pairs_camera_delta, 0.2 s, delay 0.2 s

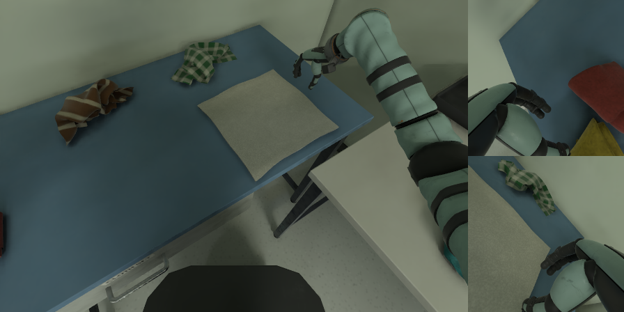R 202 -219 615, 0 51 86, -52 -73 44, 46, tips 13 11 105, 17 69 106, 4 69 106. L -619 175 331, 29 73 62, 62 34 -70, 48, tips 13 -10 104, 18 -70 105, 3 -71 105. Base. Head 0 48. Camera 1292, 0 -51 -86

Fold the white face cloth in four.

R: position x=+0 y=+0 z=+1 grip=+5 thumb thumb_x=+0 thumb_y=-3 thumb_z=+0 index index_x=+0 index_y=+2 index_z=+0 middle middle_x=+0 middle_y=+2 middle_z=+0 | L: position x=+8 y=-67 z=+26 rotation rx=+9.3 ry=-2.1 rz=+10.6 grip=+2 thumb thumb_x=+0 thumb_y=+2 thumb_z=+0 index index_x=+0 index_y=-1 index_z=+0 middle middle_x=+0 middle_y=+0 middle_z=+0 | base forward=+0 left=+0 turn_left=+0.0
